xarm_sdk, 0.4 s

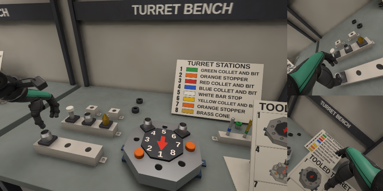R 458 -405 306, 42 0 -91, 91 -1 42, 96, tips 15 -12 123, 21 106 124, 4 106 125, -13 107 122, -28 104 102. L 595 321 143, -1 -1 -100, -100 5 1, 46, tips 15 -16 124, 24 -77 125, 6 -77 125, -10 -40 66, -21 -39 60. Base. Head -1 15. Camera 186 -2 439, 89 -2 -45, -2 -100 0
right.set_servo_cartesian([458.4, -404.7, 305.8, 155.0, 0.0, 89.6])
right.set_gripper_position(850)
right.move_thumb(15.0, -12.0, 123.1)
right.move_index(21.1, 105.7, 124.2)
right.move_middle(4.0, 106.3, 125.3)
right.move_ring(-12.5, 106.7, 121.6)
right.move_little(-28.1, 104.4, 102.2)
left.set_servo_cartesian([595.5, 320.6, 143.4, 179.5, -0.5, -92.8])
left.set_gripper_position(410)
left.move_thumb(14.6, -15.9, 124.2)
left.move_index(23.8, -77.0, 125.0)
left.move_middle(5.9, -77.3, 125.1)
left.move_ring(-9.9, -40.1, 66.4)
left.move_little(-21.5, -38.8, 59.9)
base.move(0.0, 0.0, 0.0)
head.move(-1.3, 15.0)

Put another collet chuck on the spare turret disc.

right.set_servo_cartesian([458.5, -404.7, 305.7, 155.0, 0.0, 89.6])
left.set_servo_cartesian([591.8, 349.2, 116.2, 179.6, 0.0, -89.9])
left.set_gripper_position(408)
left.move_thumb(14.7, -16.0, 124.2)
left.move_index(23.8, -76.7, 125.0)
left.move_ring(-10.0, -40.2, 65.7)
left.move_little(-21.3, -38.7, 59.9)
